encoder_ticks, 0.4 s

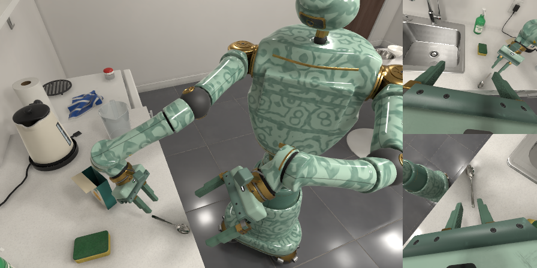R joints 95 3 117 42 -50 -117 79, 578 -342 73, -4 52 -85, 100 10 1, 34. L joints 82 2 -61 66 -135 63 -14, 636 -129 249, 48 -67 -57, -81 -58 0, 110. Torso joints 376. Camera 897 -21 745, -68 -31 -67, -41 91 -1
3127,2082,3380,2530,1478,713,2949,34,2976,2067,1350,2798,517,2761,1884,110,376

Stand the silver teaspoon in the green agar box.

3083,2124,3433,2470,1511,730,3002,34,2976,2067,1350,2798,517,2761,1884,110,376
